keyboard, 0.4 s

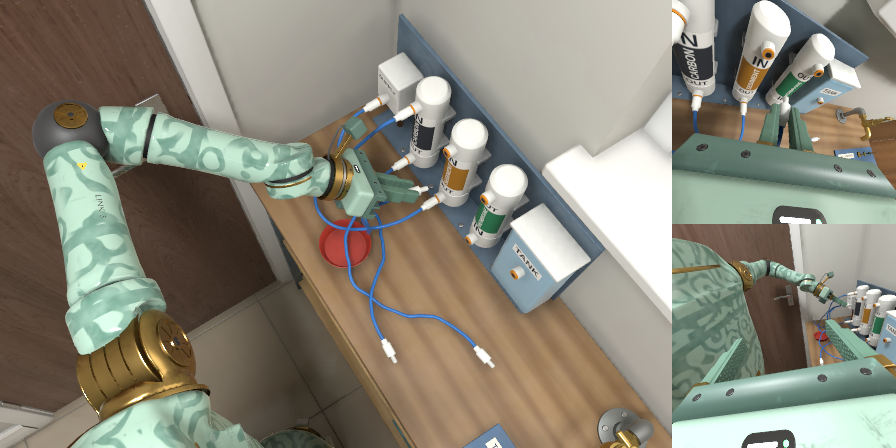R 103 736 -72, -61 7 79, 79 -3 61, 110. L 64 879 427, 84 54 8, 29 -32 -90, 14. Base. Camera 1103, -5 92 39, 100 6 0

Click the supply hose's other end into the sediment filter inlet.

L> d19 r8 w36 k4 q11 l2 x14
